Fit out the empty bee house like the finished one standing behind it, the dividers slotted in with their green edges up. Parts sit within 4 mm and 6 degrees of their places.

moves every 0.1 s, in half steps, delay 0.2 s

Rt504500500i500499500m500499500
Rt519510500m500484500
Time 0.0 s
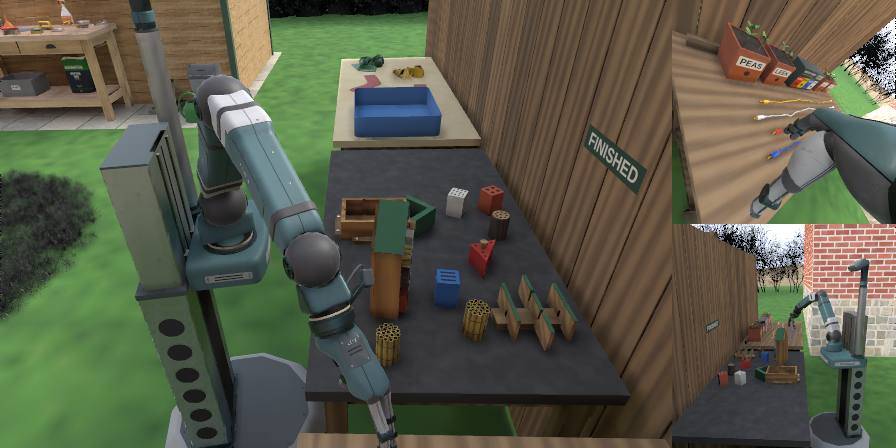C533 R506646351500600500549500413096t515488623i521606624m504606625e449563447

Rt519520502i501485504m500480501
Rt514536502i502480504m499484502
Rt507535500i502480503m499484500
Rt505534497i501479501m499484499
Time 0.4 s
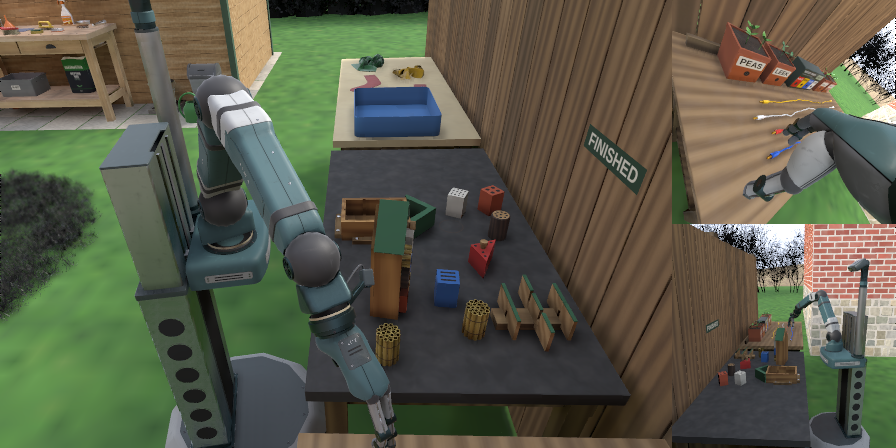C533 R506646351500600500549500413078t532501625i522598627m504590626e449563447

Rt505525495i499480499m500484499
Rt506516496i499480498m501486499
Rt506508497i498480496m501486498
Rt507503497i498481494m501486497
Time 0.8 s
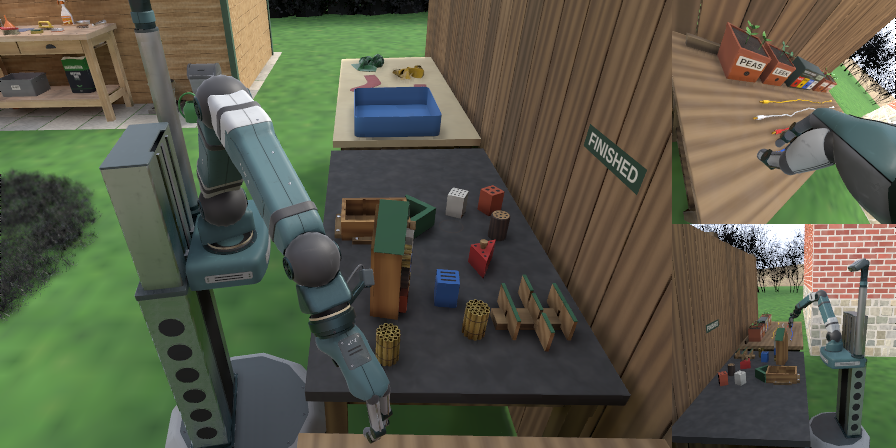C533 R506646351500600500549500413017t539540622i523571628m503572626e449563447

Rt507501497i499485494m501486496
Rt507501498m501487496
Rt506500498i500497499m500491497
Rt506501498
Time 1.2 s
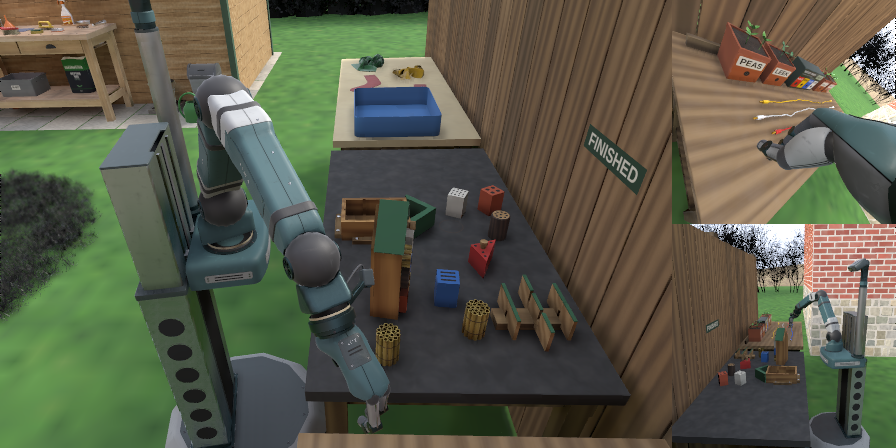C533 R506646351500600500549500413000t547545619i521549622m505555622e449563447

R500488502500498502500t506501497
R503472505501492506500t506501498
R512458530500480512500t506501498
R523454565500464520500t506500498
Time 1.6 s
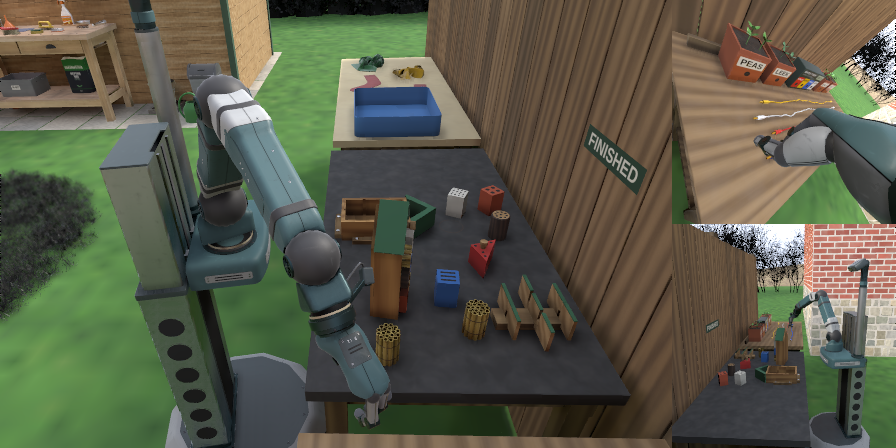C533 R506645352499600500550501413000t555546616i521547621m504548620e448563448

R533470593501454524500t504500498
R540496606503450524500
R550522604503448524500
R561540598501446524500
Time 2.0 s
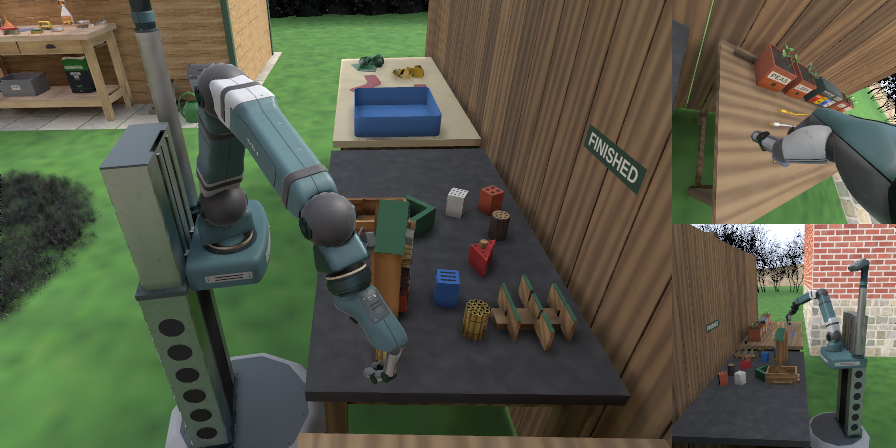C533 R512638368483598497573511433000t562546613i521547621m504548620e448559456

R571556588500446522500
R576566574500448520500
R580574563500450520500
R583578555500452518500
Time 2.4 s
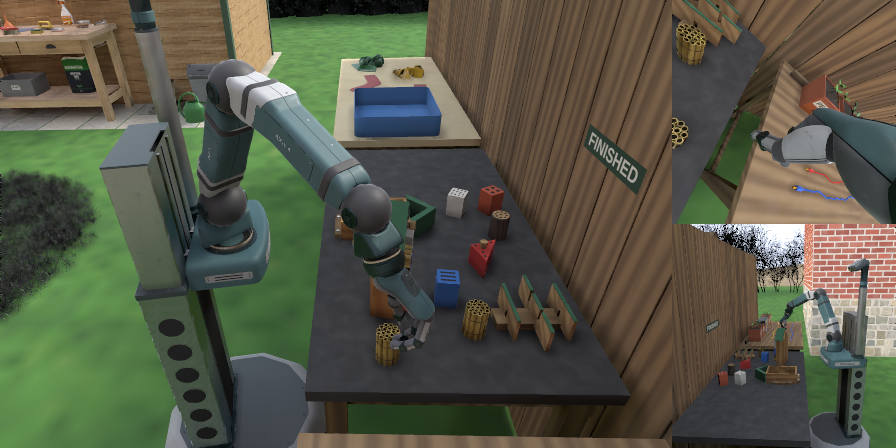C533 R522646384471595489589523461000t562546613i521547621m504548620e452559458

R579576547499456516500
R572568541499460515500
R553552532500468510500
R535534523499480506500
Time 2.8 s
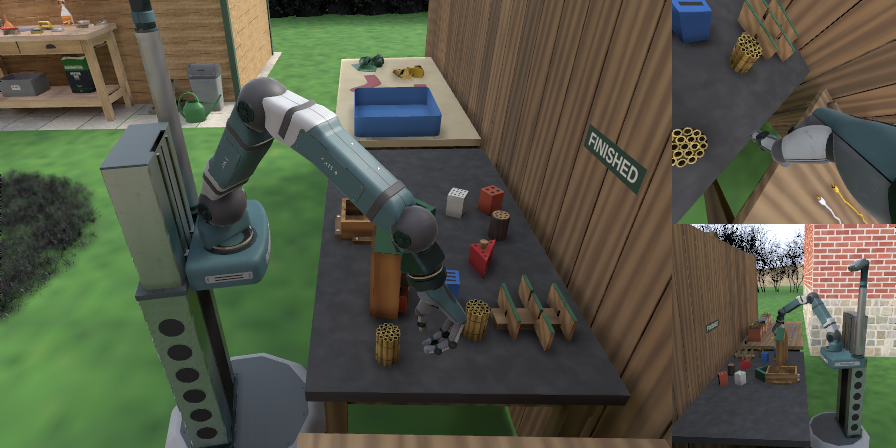C533 R538662394464591478593535493000t562546613i521547621m504548620e465567455

R519516512500490502500
R507506507
hold
R500500502500500500500
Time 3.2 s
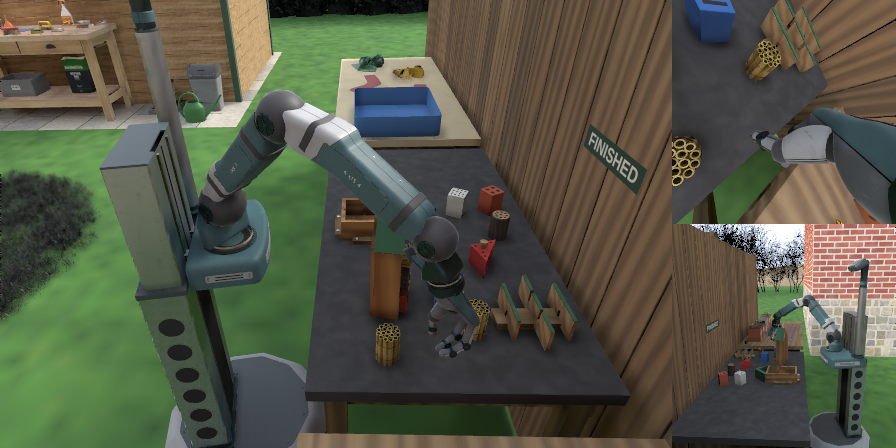C533 R545668397463589473592540505000t562546613i521547621m504548620e473572453

hold
R500494500
R500482500e500482500
R500466500e500464500
R500452500e500454500
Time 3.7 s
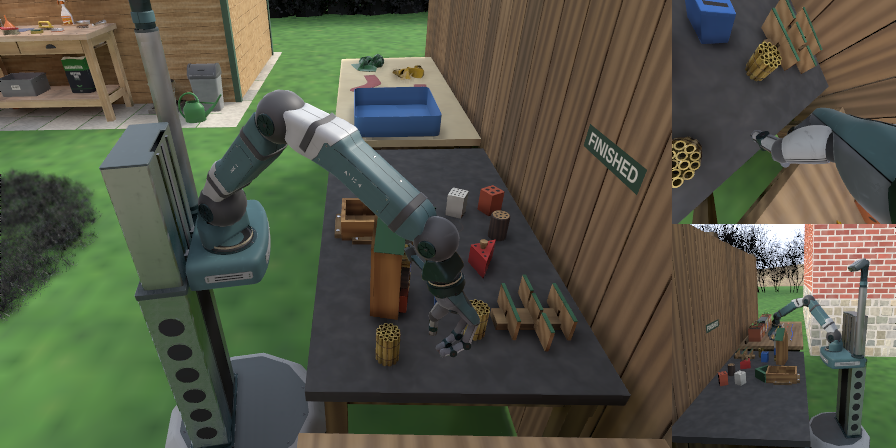C533 R545668398463589473592540505000t562546613i521547621m504548620e473572453

R500446500e496454503
R500450500e498456500
R500456500e500458500
R500460498e500458500
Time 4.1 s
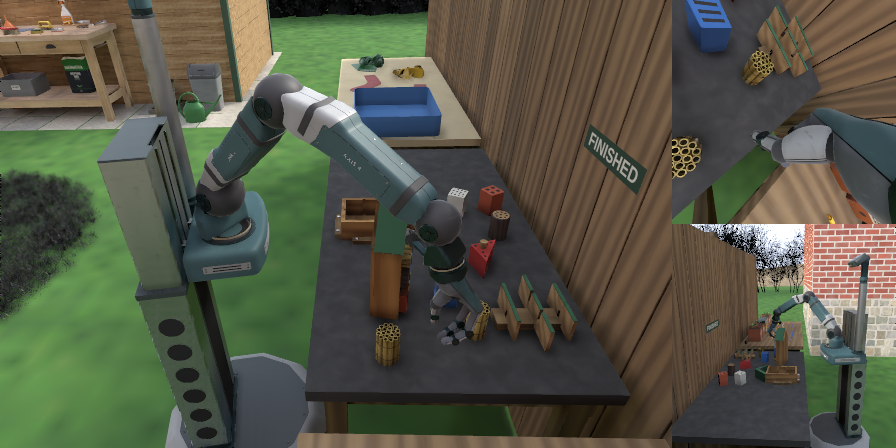C533 R545659398463589473592540505000t562546613i521547621m504548620e473564453

R500458500e500458500
R500462500e502460500
R500474500e504464497
hold
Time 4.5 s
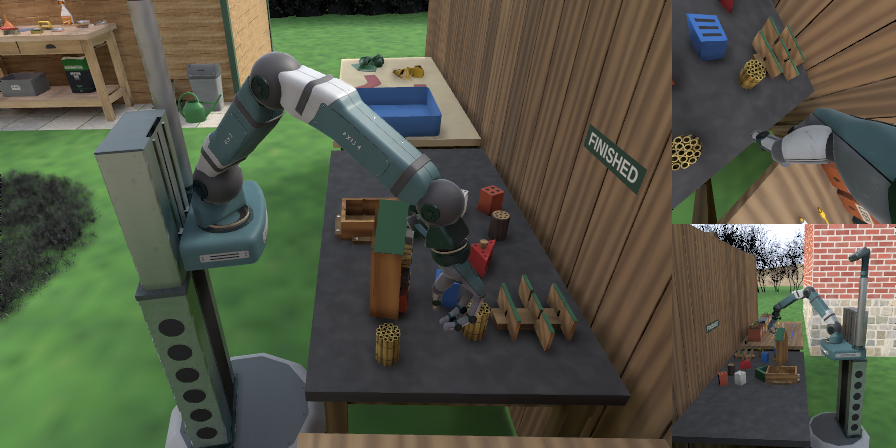C533 R545650398463589473592540505000t562546613i521547621m504548620e473555453

hold
hold
hold
hold
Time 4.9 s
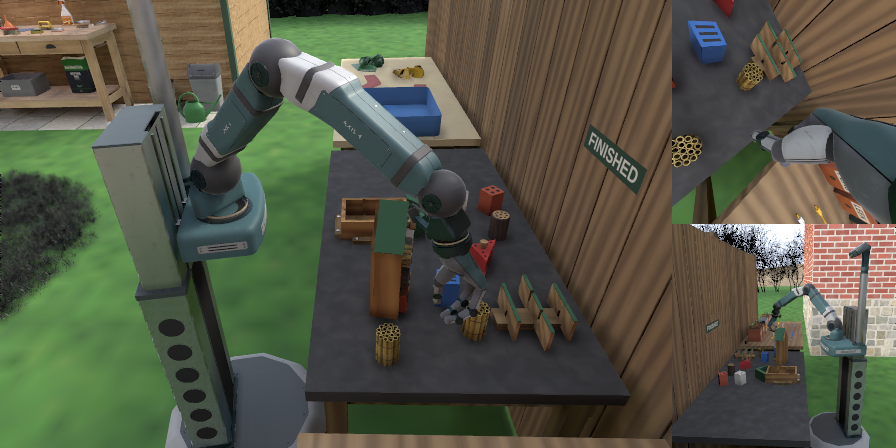C533 R545647397463589473592540505000t562546613i521547621m504548620e473550453

B503500499
B513500497
B528500493
B543500490
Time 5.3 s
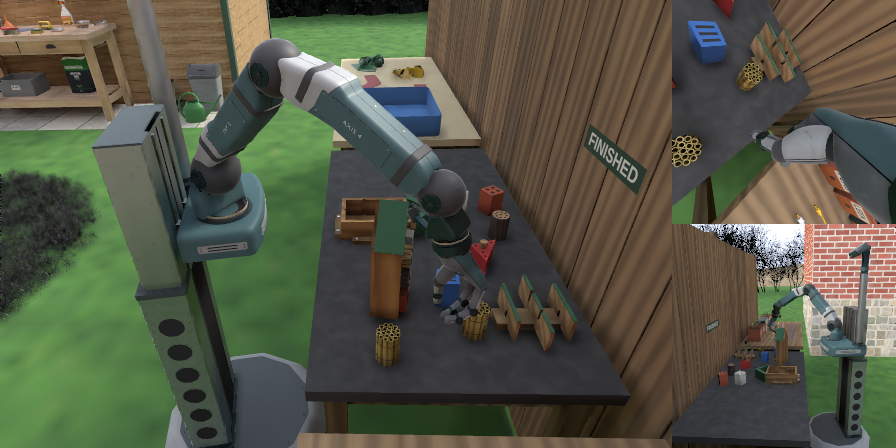C533 R545646397463589473592540505000t562546613i521547621m504548620e473550453

B552499487
B553499486
B548499489
B537500493
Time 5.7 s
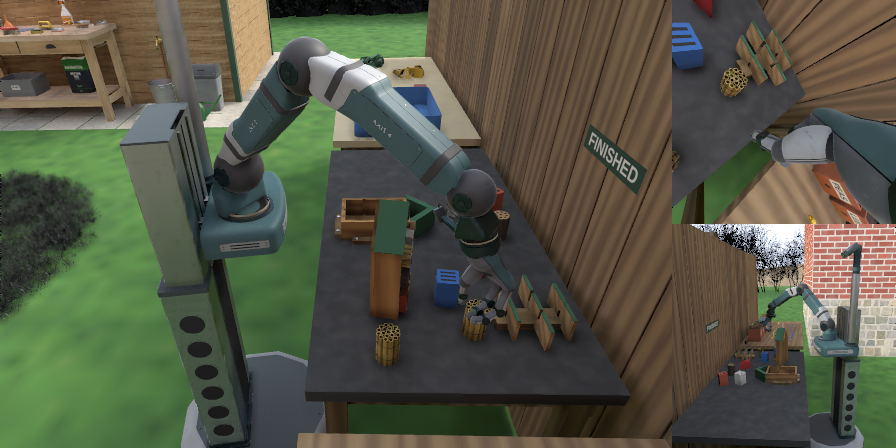C533 R559646396462589474592540503000t562546613i521547621m504548620e488550454

B521500496
hold
hold
hold
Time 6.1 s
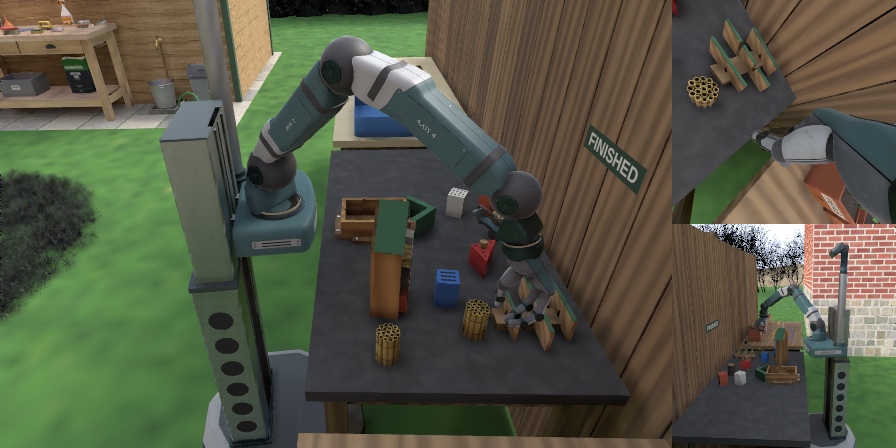C533 R573647394461589475592540500000t562546613i521547621m504548620e503550454

hold
hold
hold
hold
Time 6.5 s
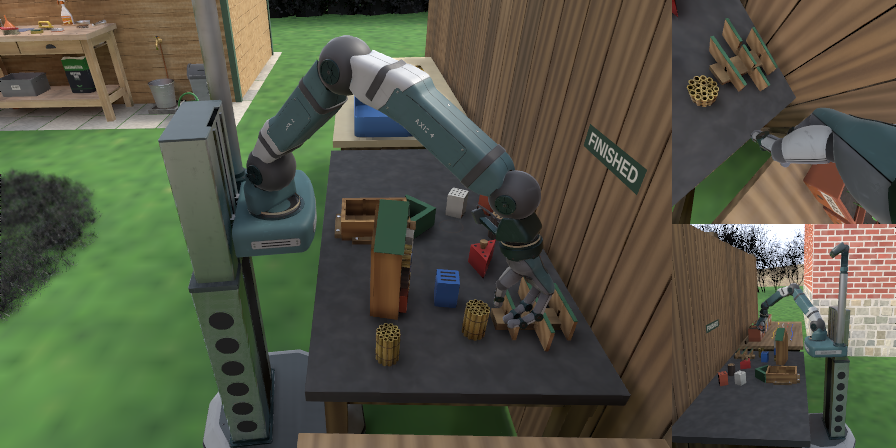C533 R572646394462589475592540500000t562546613i521547621m504548620e503550454

hold
R508494511498488502500
R519490525497474505500
R543500550496456509500
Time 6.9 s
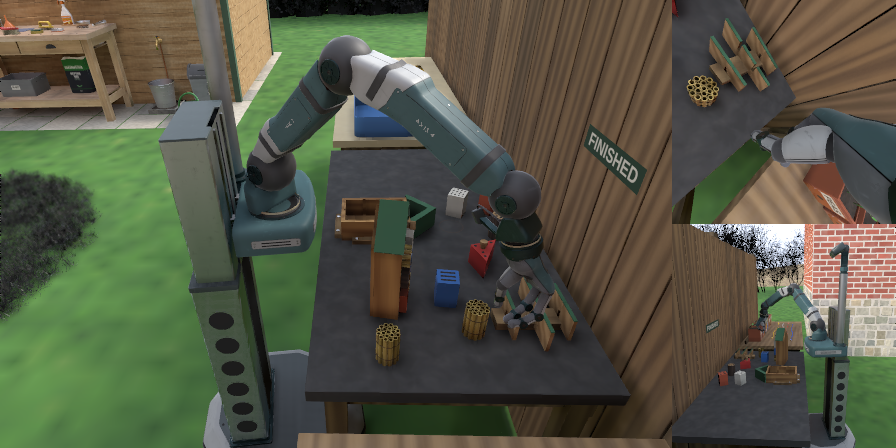C533 R572646394462589475592540501000t562546613i521547621m504548620e503550454

R564514573494442511500
R575528587492434512500
R578534590492434512500
R576540593494438509500
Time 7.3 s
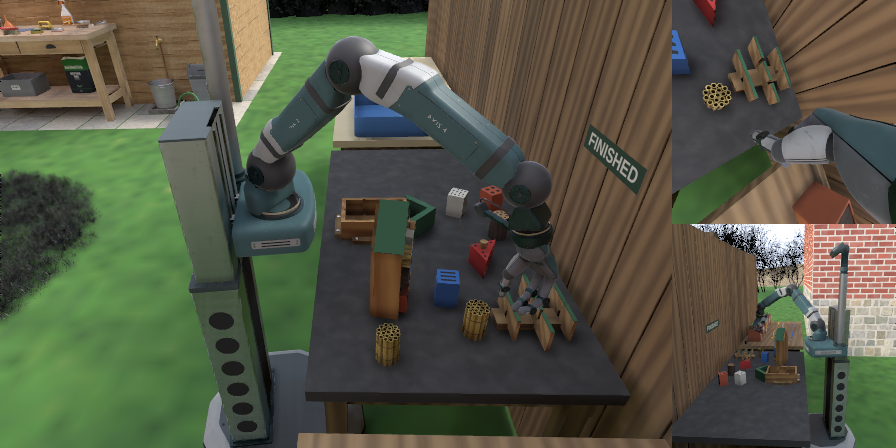C533 R583647405467585459583547530000t562546613i521547621m504548620e510553459

R578542590494440509500
R575546589493442507500
R570550586493444507500
R562554575495450505500
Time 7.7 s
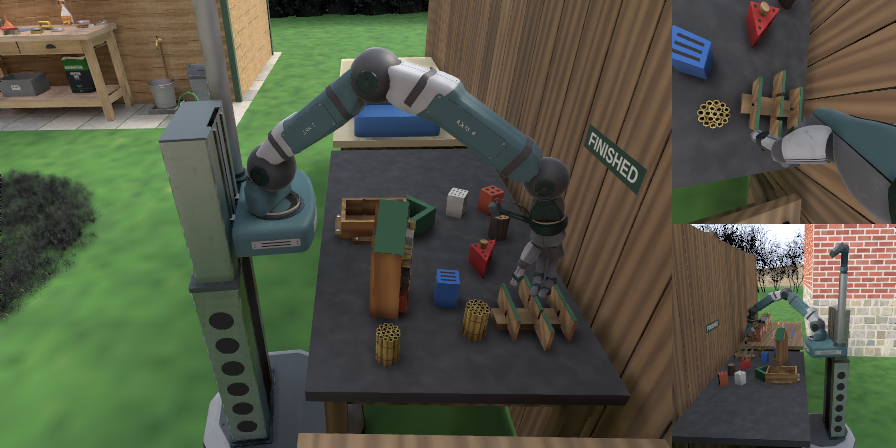C533 R600655423484581443558554561000t562546613i521547621m504548620e521561465

R554556563495458505500
R535548540496474503500
R516534519498488500500
R506516507
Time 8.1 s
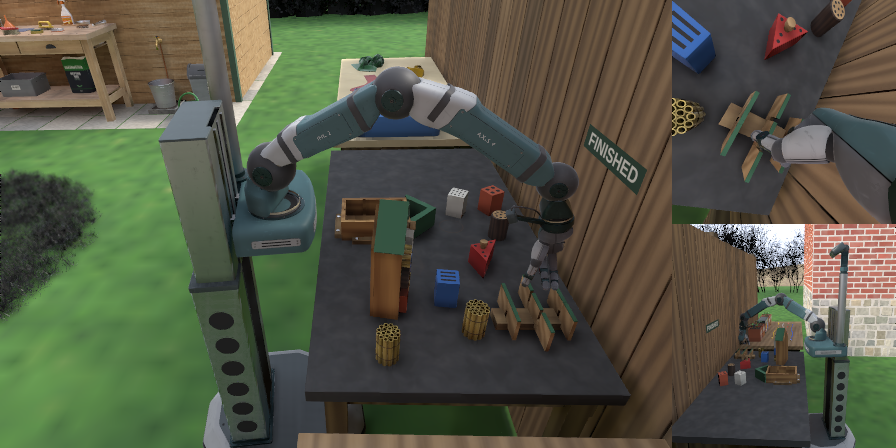C533 R612665436499578438534559573000t562546613i521547621m504548620e529569469

hold
R500500502500500500500
hold
R498502500
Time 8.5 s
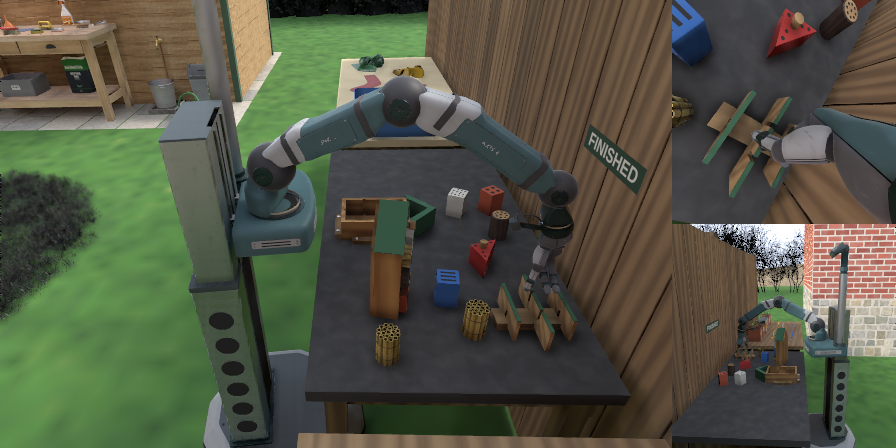C533 R614670439503578437530559575000t562546613i521547621m504548620e531572470

R498516498
R498532498
R498540500
R498538500
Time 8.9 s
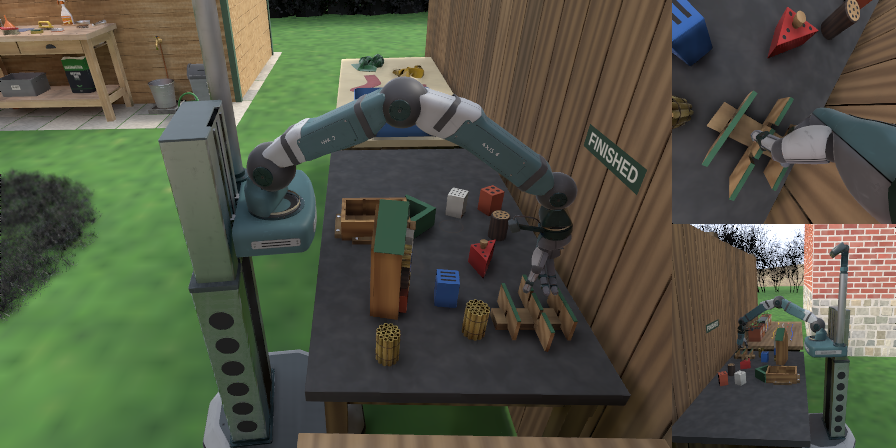C533 R614672439503578437530559575000t562546613i521547621m504548620e531573470

R498526500
R500516500
hold
R500502500
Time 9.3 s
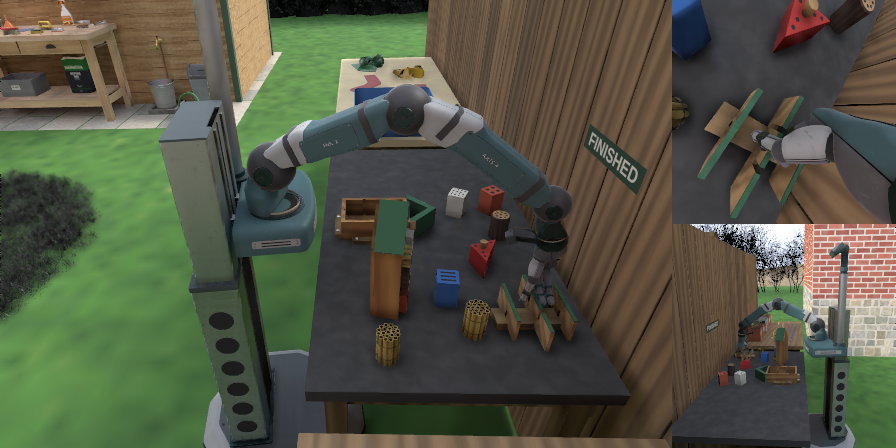C533 R613679439503578437530559575000t562546613i521547621m504548620e533576469

hold
R500500500
Rt486508501
Rt481510501
Rt483509501
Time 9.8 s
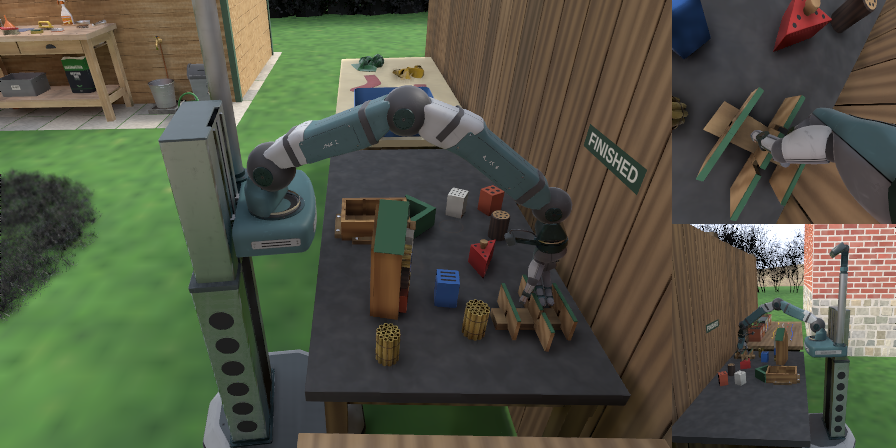C533 R614680439503578437530559575000t562546613i521547621m504548620e533577469

Rt486505501
Rt487503501
Rt482504500
Rt478504499i500499499
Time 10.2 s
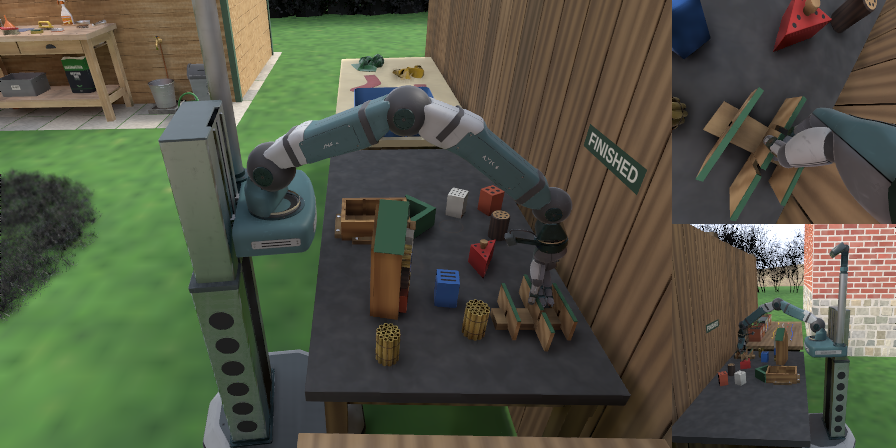C533 R613680439503578437530559575000t542555615i521548622m504548620e533577469

Rt479504500
Rt483503501i500498498
Rt486503502i500497498
Rt489501503i501496498
